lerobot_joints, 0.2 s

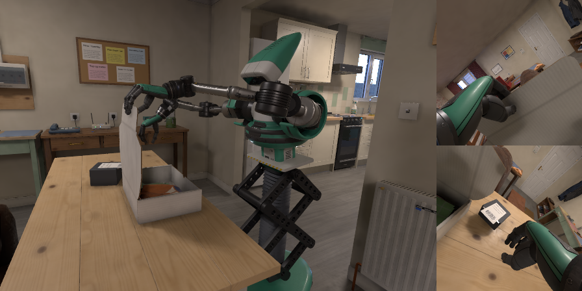R joints 68 77 -54 115 61 -68 43, 535 -331 965, 5 0 -100, 100 -9 5, 19, tips 15 30 124, 21 64 125, 4 64 125, -13 64 121, -28 66 109. L joints 111 26 -89 93 30 -70 78, 676 19 1140, 61 0 -79, -79 1 -61, 1, tips 15 -35 124, 20 -52 124, 4 -50 126, -12 -52 122, -27 -59 109. Torso joints 220. Base. Camera 807 875 1205, -47 -86 -21, -88 48 3
{"right_j1.pos": 68.5, "right_j2.pos": 77.3, "right_j3.pos": -53.7, "right_j4.pos": 114.8, "right_j5.pos": 60.9, "right_j6.pos": -68.2, "right_j7.pos": 43.4, "right_grip.pos": 20, "right_thumb_x.pos": 15.1, "right_thumb_y.pos": 29.7, "right_thumb_z.pos": 124.3, "right_index_x.pos": 20.8, "right_index_y.pos": 64.0, "right_index_z.pos": 125.4, "right_middle_x.pos": 4.2, "right_middle_y.pos": 63.7, "right_middle_z.pos": 125.2, "right_ring_x.pos": -12.5, "right_ring_y.pos": 64.1, "right_ring_z.pos": 121.4, "right_little_x.pos": -27.7, "right_little_y.pos": 66.0, "right_little_z.pos": 109.2, "left_j1.pos": 111.0, "left_j2.pos": 26.5, "left_j3.pos": -89.5, "left_j4.pos": 93.3, "left_j5.pos": 29.8, "left_j6.pos": -69.6, "left_j7.pos": 77.9, "left_grip.pos": 1, "left_thumb_x.pos": 14.8, "left_thumb_y.pos": -35.0, "left_thumb_z.pos": 124.4, "left_index_x.pos": 20.5, "left_index_y.pos": -51.9, "left_index_z.pos": 124.4, "left_middle_x.pos": 4.3, "left_middle_y.pos": -50.0, "left_middle_z.pos": 125.6, "left_ring_x.pos": -12.1, "left_ring_y.pos": -52.0, "left_ring_z.pos": 122.1, "left_little_x.pos": -27.3, "left_little_y.pos": -59.2, "left_little_z.pos": 108.9, "t1.pos": 220.3, "forward.pos": 0.0, "left.pos": 0.0, "turn_left.pos": 0.0}

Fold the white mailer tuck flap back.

{"right_j1.pos": 68.5, "right_j2.pos": 77.3, "right_j3.pos": -53.7, "right_j4.pos": 114.7, "right_j5.pos": 60.9, "right_j6.pos": -68.2, "right_j7.pos": 43.4, "right_grip.pos": 20, "right_thumb_x.pos": 15.1, "right_thumb_y.pos": 29.8, "right_thumb_z.pos": 124.3, "right_index_x.pos": 20.7, "right_index_y.pos": 64.0, "right_index_z.pos": 125.4, "right_middle_x.pos": 4.1, "right_middle_y.pos": 64.1, "right_middle_z.pos": 125.3, "right_ring_x.pos": -12.5, "right_ring_y.pos": 64.2, "right_ring_z.pos": 121.4, "right_little_x.pos": -27.4, "right_little_y.pos": 66.0, "right_little_z.pos": 109.3, "left_j1.pos": 109.8, "left_j2.pos": 27.4, "left_j3.pos": -90.5, "left_j4.pos": 96.8, "left_j5.pos": 23.0, "left_j6.pos": -70.8, "left_j7.pos": 82.5, "left_grip.pos": 0, "left_thumb_x.pos": 15.8, "left_thumb_y.pos": -46.7, "left_thumb_z.pos": 120.8, "left_index_x.pos": 20.9, "left_index_y.pos": -47.9, "left_index_z.pos": 122.6, "left_middle_x.pos": 4.6, "left_middle_y.pos": -45.6, "left_middle_z.pos": 123.5, "left_ring_x.pos": -12.6, "left_ring_y.pos": -50.0, "left_ring_z.pos": 120.9, "left_little_x.pos": -27.2, "left_little_y.pos": -58.3, "left_little_z.pos": 108.7, "t1.pos": 220.3, "forward.pos": 0.0, "left.pos": 0.0, "turn_left.pos": 0.0}
